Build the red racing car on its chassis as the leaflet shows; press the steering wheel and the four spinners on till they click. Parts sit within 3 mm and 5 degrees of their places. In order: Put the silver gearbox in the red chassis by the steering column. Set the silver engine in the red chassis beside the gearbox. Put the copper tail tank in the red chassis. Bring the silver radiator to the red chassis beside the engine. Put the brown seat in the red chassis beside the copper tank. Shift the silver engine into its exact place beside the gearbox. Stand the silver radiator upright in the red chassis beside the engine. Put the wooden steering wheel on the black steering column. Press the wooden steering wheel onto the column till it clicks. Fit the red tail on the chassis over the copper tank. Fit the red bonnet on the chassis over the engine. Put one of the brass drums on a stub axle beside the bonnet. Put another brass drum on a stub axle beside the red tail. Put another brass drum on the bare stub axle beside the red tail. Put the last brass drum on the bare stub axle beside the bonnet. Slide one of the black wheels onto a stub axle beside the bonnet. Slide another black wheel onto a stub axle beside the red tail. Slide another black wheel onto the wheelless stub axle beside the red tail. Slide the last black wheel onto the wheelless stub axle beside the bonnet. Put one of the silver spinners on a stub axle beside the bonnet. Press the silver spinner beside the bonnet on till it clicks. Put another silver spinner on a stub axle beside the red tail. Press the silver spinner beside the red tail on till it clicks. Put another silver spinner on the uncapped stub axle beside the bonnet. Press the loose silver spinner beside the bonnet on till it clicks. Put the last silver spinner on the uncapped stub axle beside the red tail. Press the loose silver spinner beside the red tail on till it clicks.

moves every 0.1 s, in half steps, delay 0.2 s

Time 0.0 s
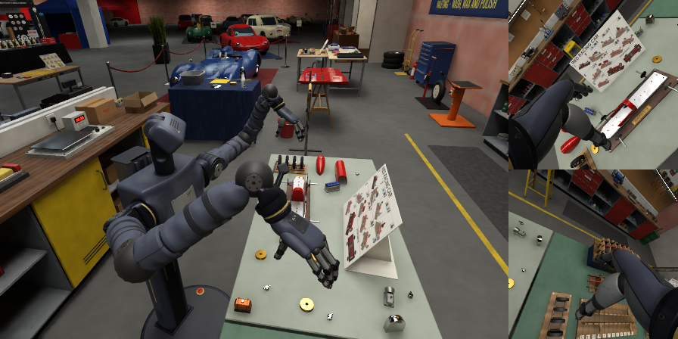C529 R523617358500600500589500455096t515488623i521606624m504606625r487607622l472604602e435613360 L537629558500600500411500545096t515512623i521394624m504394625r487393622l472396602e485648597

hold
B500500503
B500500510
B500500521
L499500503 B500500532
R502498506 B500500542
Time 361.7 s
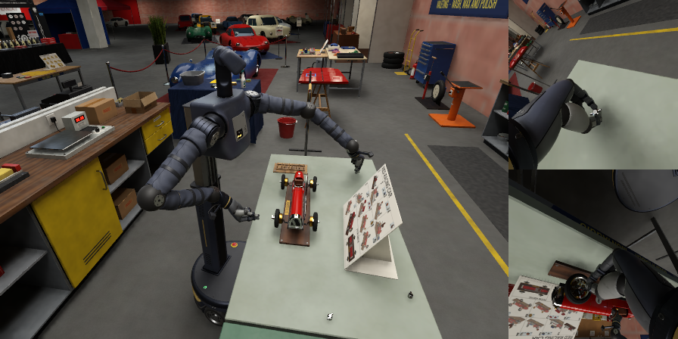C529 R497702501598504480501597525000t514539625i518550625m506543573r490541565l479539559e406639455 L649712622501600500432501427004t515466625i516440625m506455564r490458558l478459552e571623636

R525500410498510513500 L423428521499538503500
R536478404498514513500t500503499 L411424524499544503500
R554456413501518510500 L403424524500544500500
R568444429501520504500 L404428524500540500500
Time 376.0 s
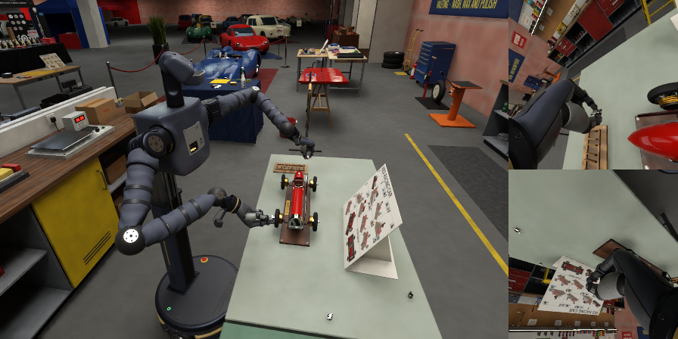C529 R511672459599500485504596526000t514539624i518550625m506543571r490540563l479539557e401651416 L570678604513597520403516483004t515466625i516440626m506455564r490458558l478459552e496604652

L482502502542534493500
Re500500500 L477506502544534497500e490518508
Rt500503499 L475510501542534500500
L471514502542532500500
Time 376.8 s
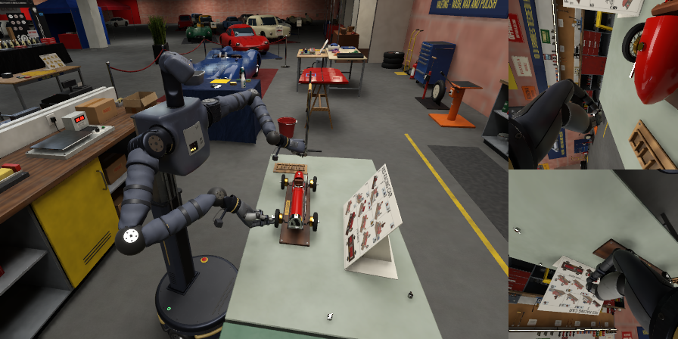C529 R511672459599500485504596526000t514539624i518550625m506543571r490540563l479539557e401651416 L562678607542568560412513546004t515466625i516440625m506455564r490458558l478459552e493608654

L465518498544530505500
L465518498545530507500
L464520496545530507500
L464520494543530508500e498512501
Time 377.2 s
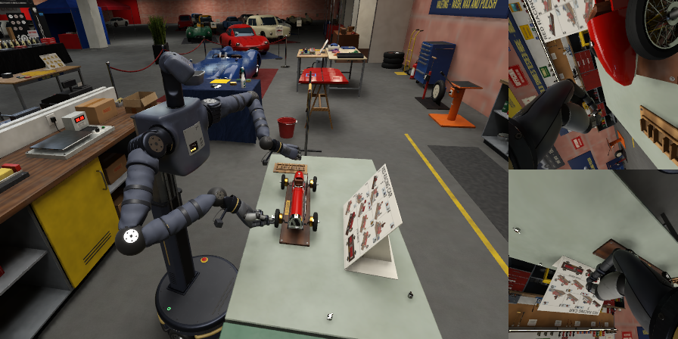C529 R511672459599500485504596526000t514539624i518550625m506543571r490540563l479539557e401651415 L555681606555547569426491566004t515466625i516440625m506455564r490458558l478459552e492611655

L462520495543530508500e496518499
L461520493545530507500e497516503
L462518490545532507500
L462520490543532508500
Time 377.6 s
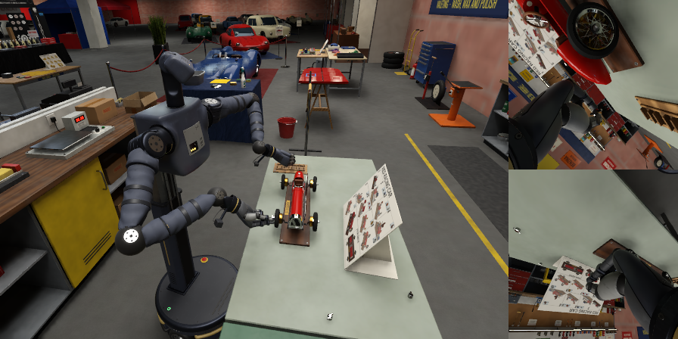C529 R511672459599500485504596526000t514539624i518550625m506543571r490540563l479539557e401651416 L548685605569527567444462573004t515466625i516440625m506455564r490458558l478459552e492614655

L462520488543530508500e503514497
L460520484543530508500e506520492
Ri500501500 L460520483543532508500e501522496
L462520482543534506500
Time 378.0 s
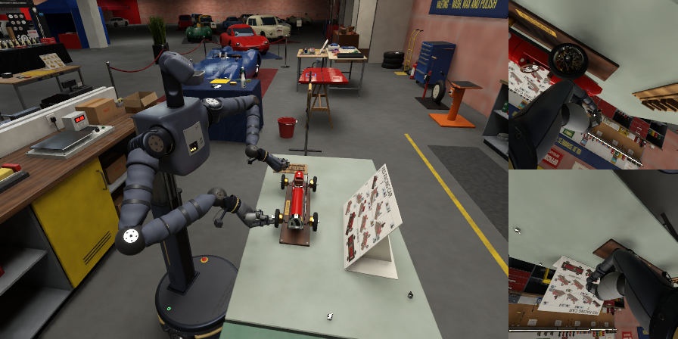C529 R511672459599500485504596526000t514539624i518550625m506543571r490540563l479539557e401651416 L540688602583511555464435567004t515466625i516440625m506455564r490458558l478459552e492617654

L461522480543534506500
L461522476543534506500e506526487
L462524471543534506500e506530487
L463526469540536505500e507530485
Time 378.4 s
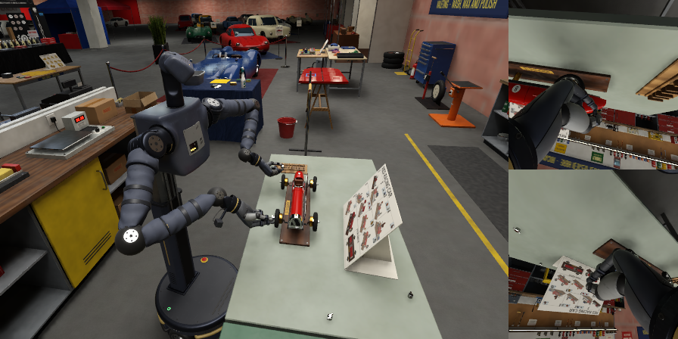C529 R511672459599500485504596526000t514538624i519549625m506543571r490540563l479539557e401651416 L531693597594500533483414549004t515466625i516440625m506455564r490458558l478459552e494622652

L464526466538536505500e507530483
L469528462537536504500
L477528459535536502500e513528476
L494522466529530503500e504520488
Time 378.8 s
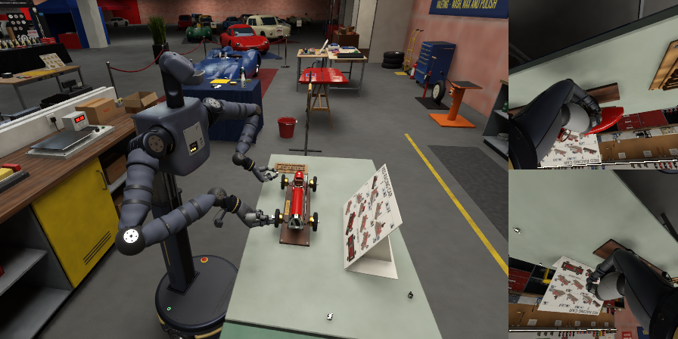C529 R511672459599500485504596526000t514538624i519549625m506543571r490540563l479539557e401651416 L523698589600498506496403522004t515466625i516440625m506455564r490458558l478459552e495629649

Ri500502500 L510516475520520501500e504510492
L512508485509510501500
hold
hold
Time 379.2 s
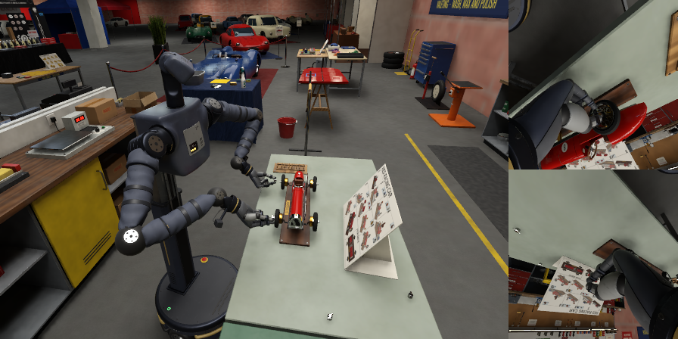C529 R511672459599500485504596526000t514538624i519549625m506543571r490540563l479539557e401651415 L521703581599500484500400501004t515466625i516440626m506455564r490458558l478459552e497633645

hold
hold
hold
L506502500
L510502499
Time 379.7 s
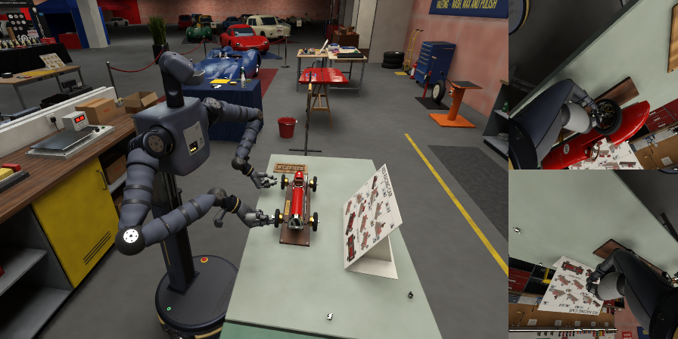C529 R511672459599500485504596526000t514538624i519549625m506543571r490540563l479539557e401651416 L522703580598501483501400500004t515466625i516440626m506455564r490458558l478459552e497633645

L512500498
L512500498501500502500
L510500499
L506498498
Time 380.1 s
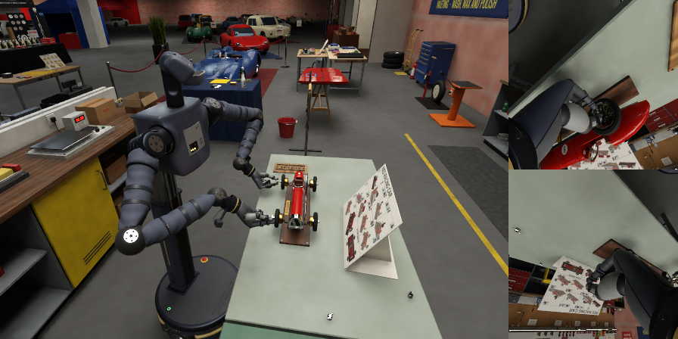C529 R511672459599500485504596526000t514538624i519549625m506543571r490540563l479539557e401651416 L524704580598501483501400500004t515466625i516440626m506455564r490458558l478459552e497633645

L504498501
L506500500
L506500498
L506500498
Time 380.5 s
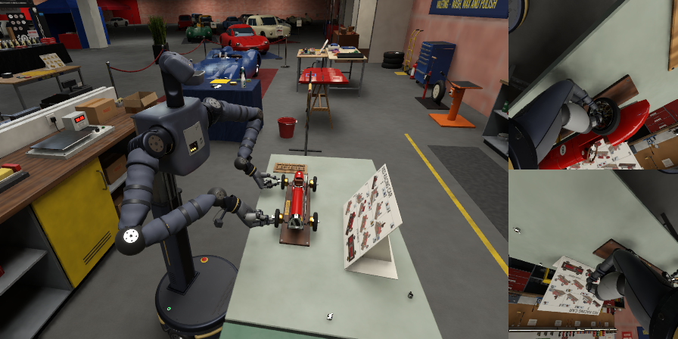C529 R511672459599500485504596526000t514538624i519549625m506543571r490540563l479539557e401651416 L526704580598501483501400500004t515466625i516440625m506455564r490458558l478459552e498632645

hold
hold
hold
Lt501493498i501506498
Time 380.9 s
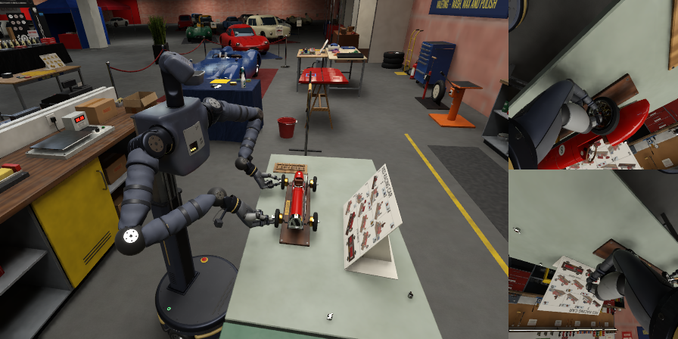C529 R511672459599500485504596526000t514538624i519549625m506543571r490540563l479539557e401651416 L527704579598501483501400500004t515466625i516440625m506455564r490458558l478459552e498632645

Lt500497499i500503499
Lt500501500i500499500
Lt500502500i500498500
Lt500503500i500497500
Lt500504500i499496500
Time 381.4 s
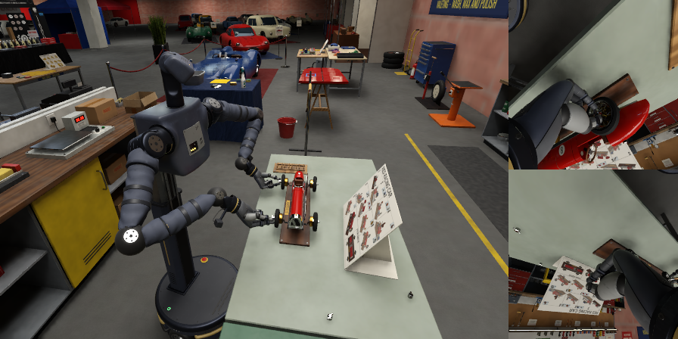C529 R511672459599500485504596526000t514538624i519549625m506543571r490540563l479539557e401651416 L527704580598501483501400500006t515468625i515439625m506455564r490458558l478459552e498632645

Lt500505500i499495500m500501503r500500502l500500502
Lm500501505r500501504l500500503
Lt500502500i500498500m500499505l500501503
Lm500499504l500500503
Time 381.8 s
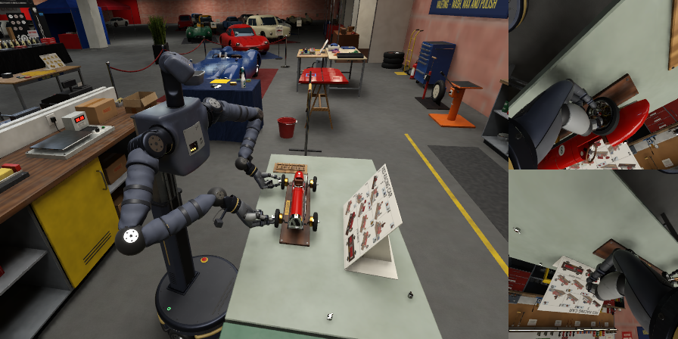C529 R511672459599500485504596526000t514538624i519549625m506543571r490540563l479539557e401651416 L527704580598501483501400500012t515472625i515434625m507456566r490458559l478459553e498632645

Lm500499503r500500502
L494500500r500500502l500500502
L486500503m500500502
L478500504r500500502
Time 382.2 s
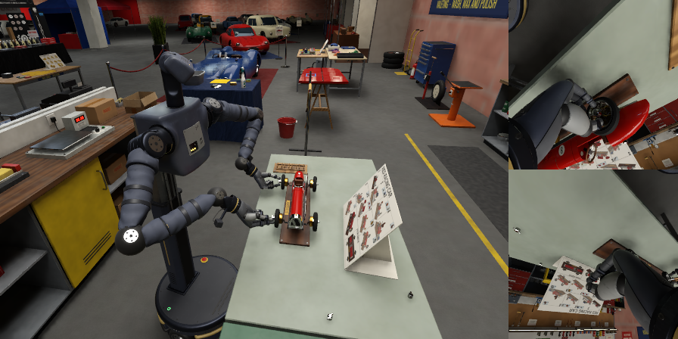C529 R511672459599500485504596526000t514538624i519549625m506543571r490540563l479539557e401651416 L527704580598501483501400500014t515474625i515433625m507455571r490459562l478459557e498632645

L474500505r500500502l501500501
L480500503m500501501
Lr500500502
Lm500501501l500501501
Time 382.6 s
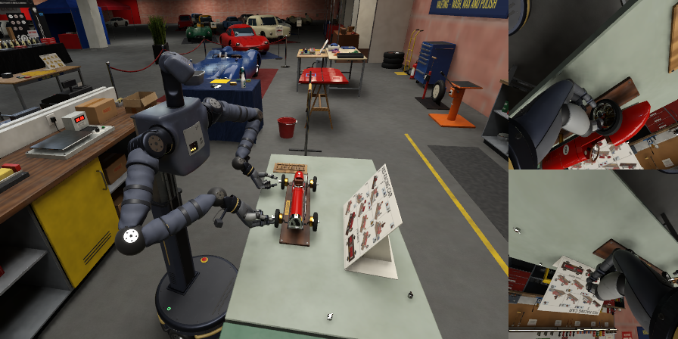C529 R511672459599500485504596526000t514538624i519549625m506543571r490540563l479539557e401651416 L522704580598502482502400500014t515474625i515433625m507455572r490459565l478460558e497633645

Lm499500501
hold
Lt500494500i500505500
Ri500503500 Lm500500501
Lt500494500i500506500
Lt500494500i500506500
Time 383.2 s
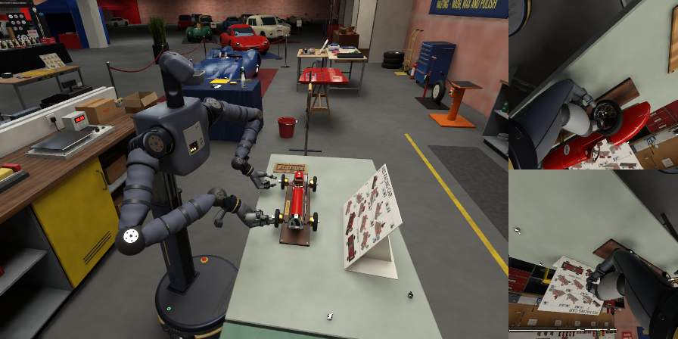C529 R511672459599500485504596526000t514538624i519549625m506543571r490540563l479539557e401651416 L522704580598501483501400500013t515473625i515434626m506456574r490459566l478461559e497633645

Ri500502500 Lt500495500i501506500
Lt500494500i501506500
Lt500494500i501506500
Lt500494500i501506500
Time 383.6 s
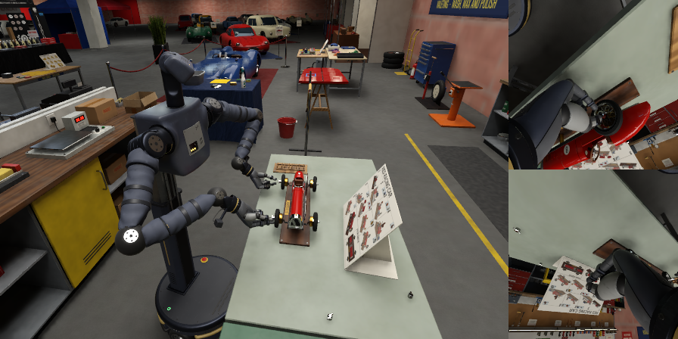C529 R511672459599500485504596526000t514539624i519550625m506543571r490540563l479539557e401651416 L522704580598501483501400500001t515465625i516441626m506456574r490459566l478461559e497633645

Lt500497499i500504499
Lt501493498i501508498m500500499r500500499l501500499
Lt501489496i502511496m500500497r500500497l501500497
Lt500494498i501506498
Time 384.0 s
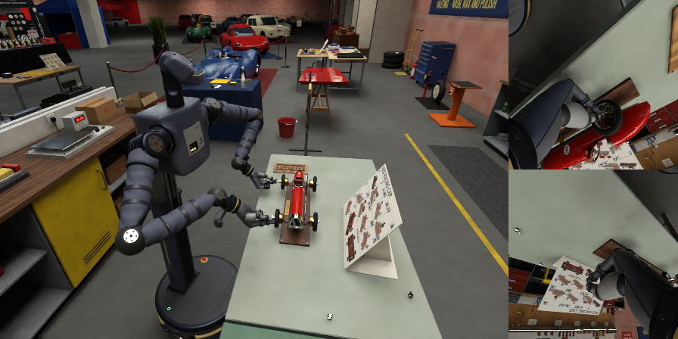C529 R511672459599500485504596526000t514539624i519550625m506543571r490540563l479539557e401651416 L522704580598501483501400500000t515460625i517447626m506456574r490459566l478461559e497633645

Lm500500497r500500497
Lm500500497r500500497l500500498
L502500499t501495499i501504499m500500497l500499498
L506498500
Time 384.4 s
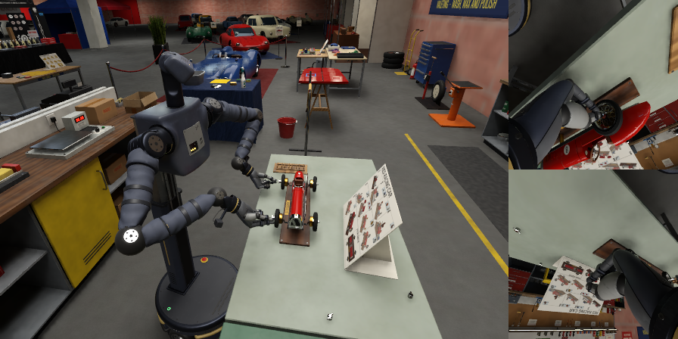C529 R511672459599500485504596526000t514539624i519550625m506543571r490540563l479539557e401651416 L522704580598501483501400500000t515459624i517448626m506456571r490459563l479461556e497633645

L508498499t501496498r499499499
L510500499
L510500499t500496498
L512500498
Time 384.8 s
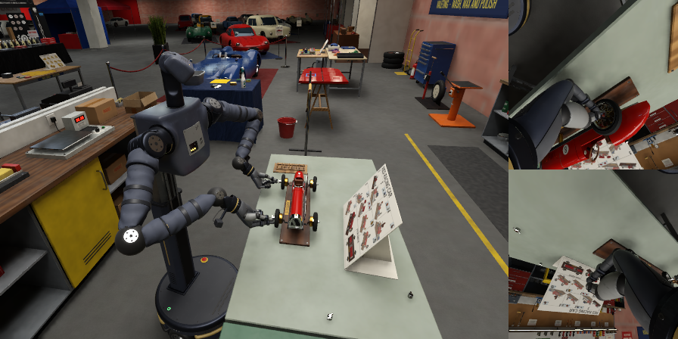C529 R511672459599500485504596526000t514539624i519550625m506543571r490540563l479539557e401651416 L523704580598501483501400500000t515459624i517447626m506456569r490459561l479460555e497633645

L510500499
L512498498t501493498i501506498
L516498496t501492498i501507497m500500499
L518498498r500500499
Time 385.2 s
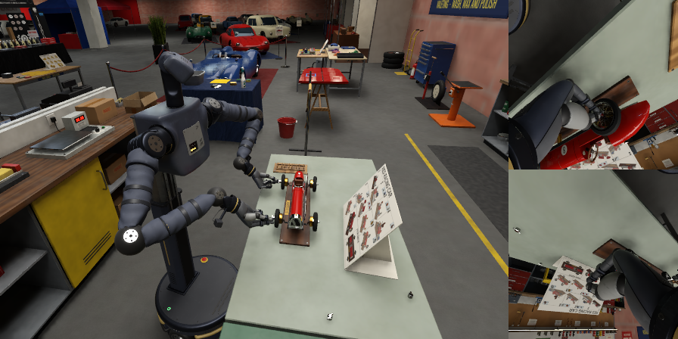C529 R510672459599500485504596526000t514539624i519550625m506543571r490540563l479539557e401651416 L524704580598502483502400500000t515459624i517448626m506456568r490459561l479460555e497632645

L522498496
R504502499 L526498495t501491497i501508497
L528498494t501491498
L531498493
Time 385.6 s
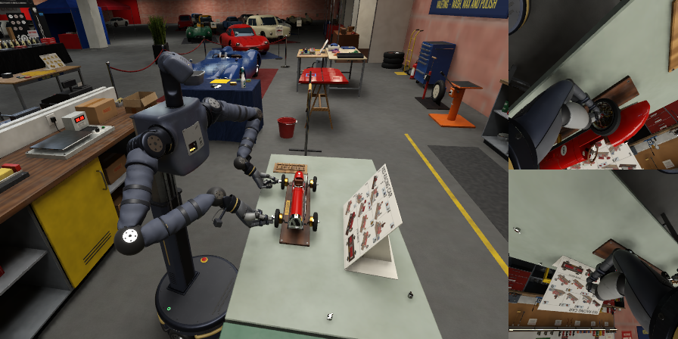C529 R510671459599500485504596526000t514539624i519550625m506543571r490540563l479539557e401651416 L525704580598502483502400500000t515459624i517448625m506456568r490459560l479460555e497632645

L533498492
hold
Lt501492497
hold
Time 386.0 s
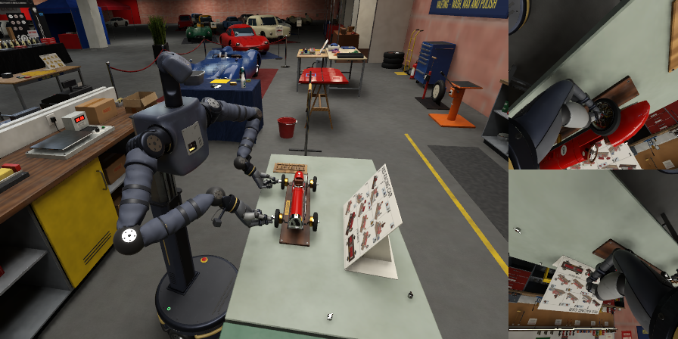C529 R510671460599500485504596526000t514539624i519550625m506543571r490540563l479539557e401651416 L525704580598502483502400500000t515459625i517448626m506456568r490459560l479460554e497632645

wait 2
L519498495
L502498499
L477498502
L450500507e496512499
L430498512t501491497i501510497m500500499r500499499l500500499e493516498
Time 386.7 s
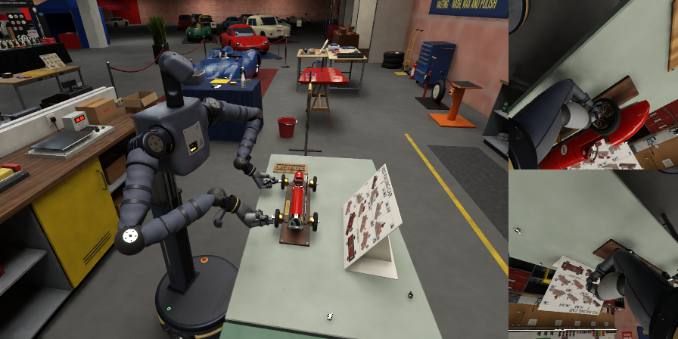C529 R511672459599500485504596526000t514539624i519550625m506543571r490540563l479539557e401651415 L524704580598501483501400500000t515458624i517448626m506456568r490459560l479460554e497632645

R496498501 L430498512t501490497i501511497m500500498r500499498
L458500509t502489496i502512495m500499497r500499498l500499498
L488500502t502488496i502513495r500499498
Lm500499498r500499498l500499498
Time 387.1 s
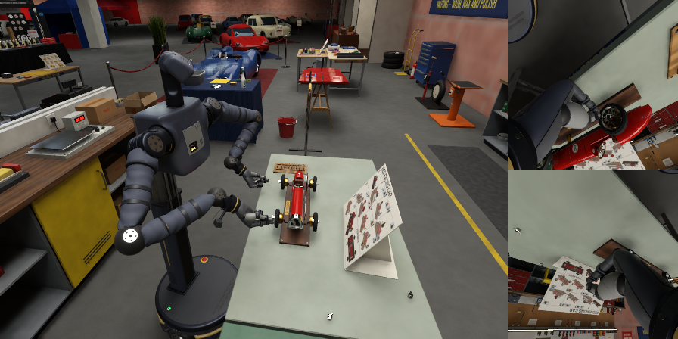C529 R510672459599500485504596526000t514539624i519550625m506543571r490540563l479539557e401650416 L510703582598502482502400500000t514458624i517448626m506456566r490458559l478460554e495636645

Lm500500498r500499498
Rt501504499 Lt502491497i502509497m500499497r500499498l500499498
Lt501496499i501504499m501500500r500500499l501500500
Lm500501502r500501502l501501502
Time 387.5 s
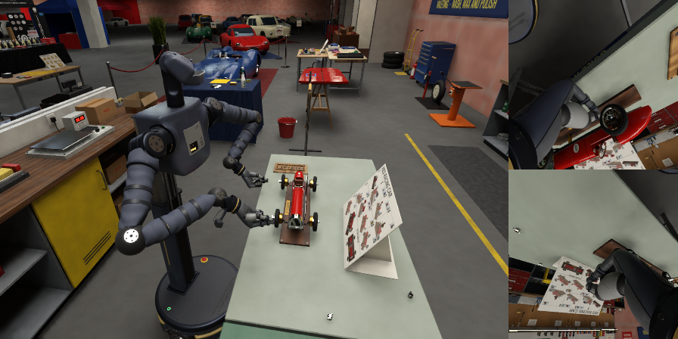C529 R511672459599500485504596526000t514539624i519550625m506543571r490540563l479539557e401651416 L510703582598501483501400500000t514458624i517449626m506455563r490457557l478458551e495636645

L498500501t501496498m500501504r500501503
Lt501496498i501504499m500501504r500501503l500501503
Lm500500503r500501502
hold
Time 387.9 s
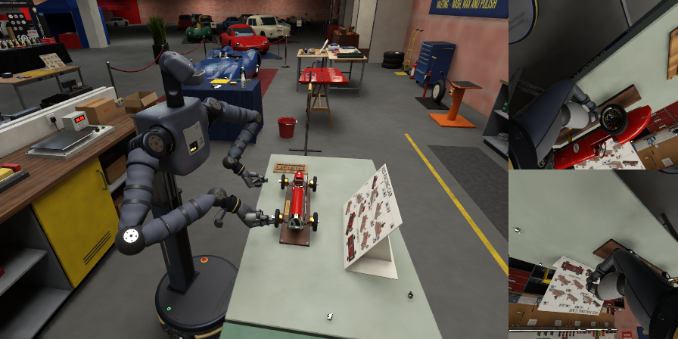C529 R511672459599500485504596526000t514539624i519550625m506543571r490540563l479539557e401651416 L510703583598501483501400500000t514459624i517448626m506456565r490458558l479459553e495637645

L500500500m500500501r500500501
hold
hold
Li500503499
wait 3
Lt500496498
hold
Li500502499
Rt500503499
hold
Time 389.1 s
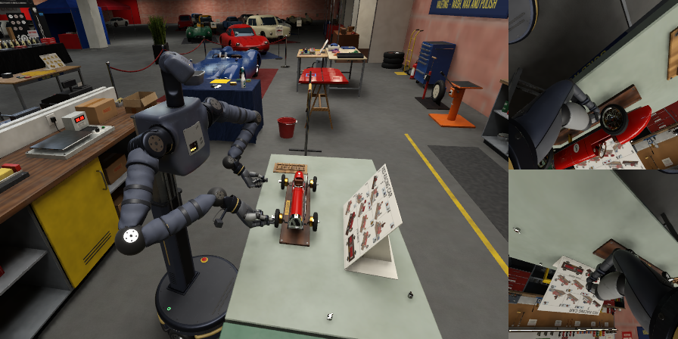C529 R511672459599500485504596526000t514539624i519550625m506543571r490540563l479539557e401651416 L510703583598501483501400500000t514460624i518449625m507456568r490459560l478459554e495637645

Lt501496499i501500500
Ll501501501
Lm500500501
Li500499500r500500501
hold
Rr500500499
hold
Lt500496498i500499500
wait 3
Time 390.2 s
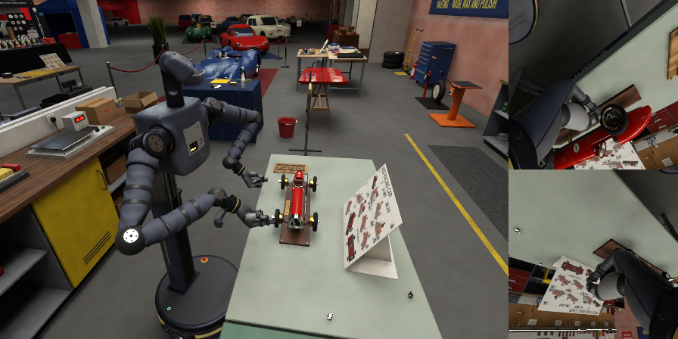C529 R511672459599500485504596526000t514539624i519550625m506543571r490540563l479539557e401651416 L510703583598501483501400500000t514461624i518450625m507456569r490459561l479460555e495637645

hold
Lr500500499
Lm500500499
hold
Ll500499499
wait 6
Li500498500
Li500498500
Li500498500
Li500498500
Li500498500
Li500498500
Lt500496499i500498500
Li500498500
Rt501504499 L501498497i500498500
L511484483498500501500i500498500
L523468464496500501500i500498500
R500500500 L542458447494500502500i500498500
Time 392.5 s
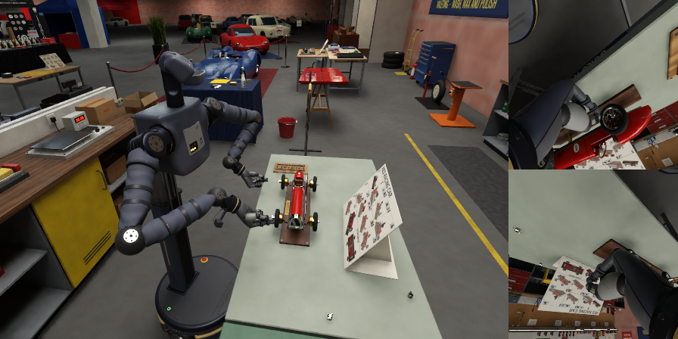C529 R511672459599500485504596526000t514539624i519550625m506543571r490540563l479539557e401651416 L510703582598502483502400500000t514462624i519451625m507456568r490459560l479459555e495637645

L562452435493500505500i500498500
L578446440495498504500i500498500e537470478
L588444454499498504500t500497498i500498500
L596444476501498508500i500498500
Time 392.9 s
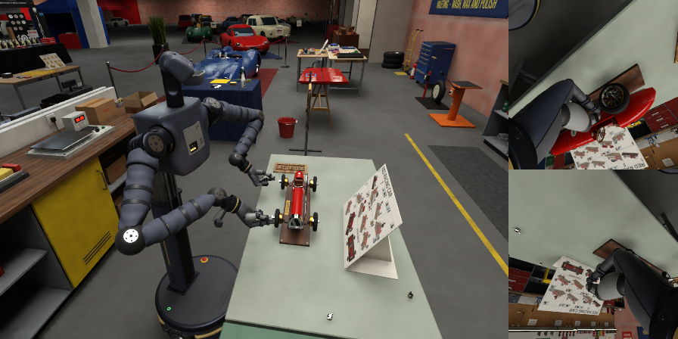C529 R511672459599500485504596526000t514539624i519550625m506543571r490540563l479539557e401651416 L521693570598503483504400504000t514462624i519451625m507456568r490459560l479459555e499634642

L602446500502498512500i500498500
L601450526502498512500i500498500
L597456546500500511500i500498500
L585458565496500508500i500498500
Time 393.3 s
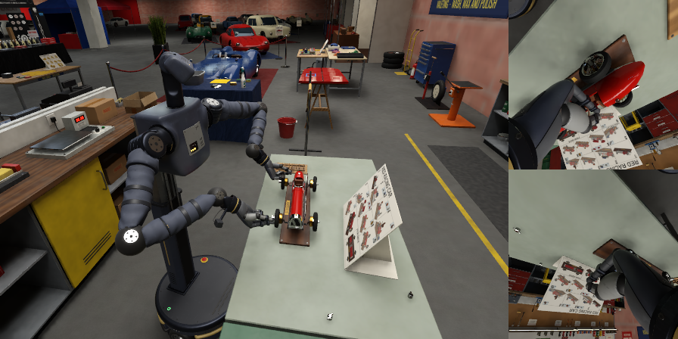C529 R511672459599500485504596526000t514539624i519550625m506543571r490540563l479539557e401651416 L543681566598510485510401503000t514462623i519451625m507456568r490459560l479459555e503623642

L571456579496500501500i500498500
Rt501503499 L557450588500502494500
L546444592502502489500
L536436589505502485500
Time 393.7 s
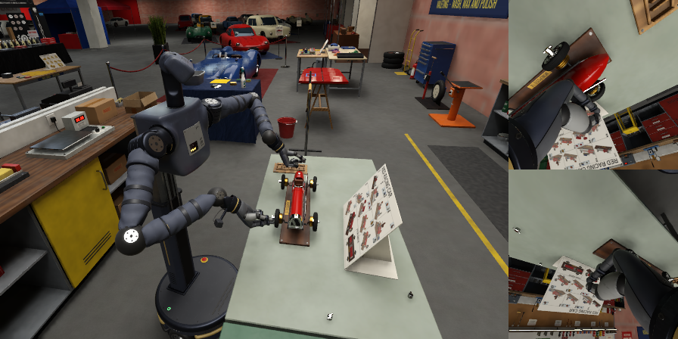C529 R511672459599500485504596526000t514539624i519550625m506543571r490540563l479539557e401651416 L561672582598513484514401505000t514462623i519451625m507456568r490459560l479459555e494613654

L528430579508502482500
L516454550506502487500t501496499
Rm500500499 L506484517502502495500
Rl500500499
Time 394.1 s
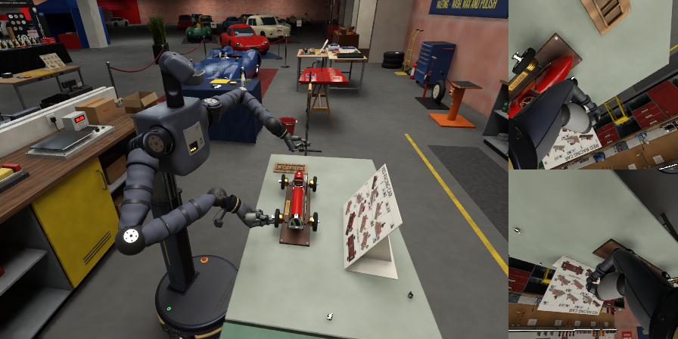C529 R511672459599500485504596526000t514539624i519550625m506543571r490540563l479539557e401651416 L568657600599502483502400501000t514462623i519451625m507456568r490459560l479459555e478607664

Lt500496499
hold
hold
B500500498
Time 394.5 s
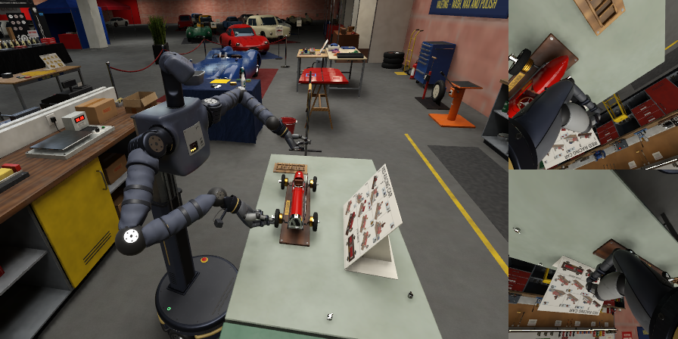C529 R511672459599500485504596526000t514539624i519550625m506543570r490540562l479539556e401651416 L569657600598502482502400500000t514462623i519451625m507456568r490459560l479459555e476607665

B500500491
B500500478
R499500498 B500500464
R499500496 L501498496 B500500451
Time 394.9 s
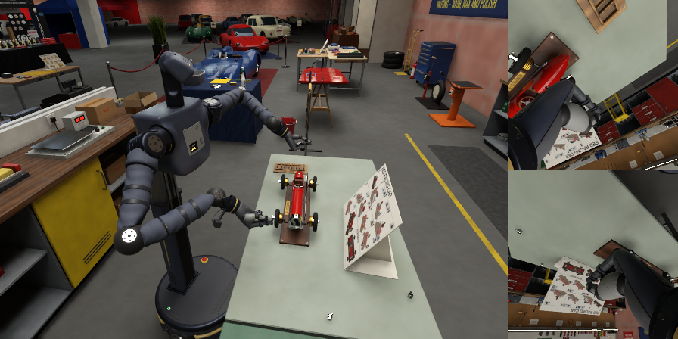C529 R509672458599500483505597526000t514539624i519550625m506543570r490540562l479539556e400651416 L570657598598501480502400500000t514462623i519451625m507456568r490459560l479459555e477607664

B500500441
R497500497 L499498496 B500500434
L499500498 B500500430
L499500498 B500500428
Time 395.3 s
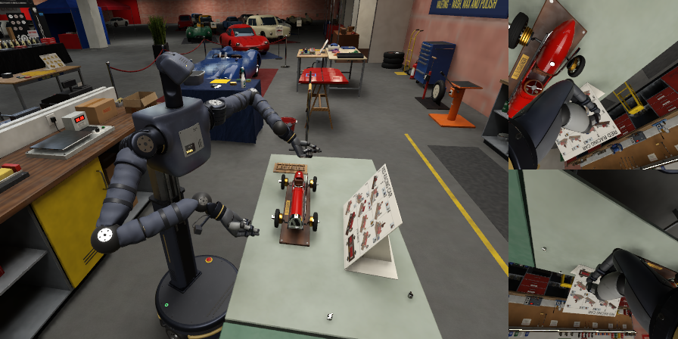C529 R494672442595500467509596525000t514539624i519550625m506543570r490540562l479539556e382651418 L576657570594502465502400500000t514462623i519451625m507456568r490459560l479459555e493607653

B500500429
B500500434
B500500441
B500500451
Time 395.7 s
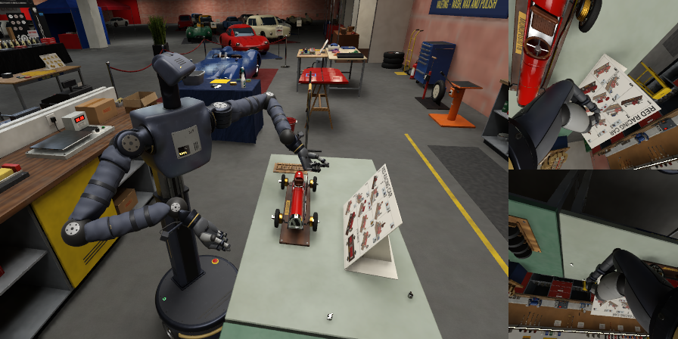C529 R470672425585500448514596522000t514539624i519550625m506543570r490540562l479539556e355650426 L578657532584502446501400499000t514462623i519451625m507456568r490459560l479459555e515607630

B500500463
R503500501 L501500504 B500500477
hold
R503498503 L502500506 B507500499
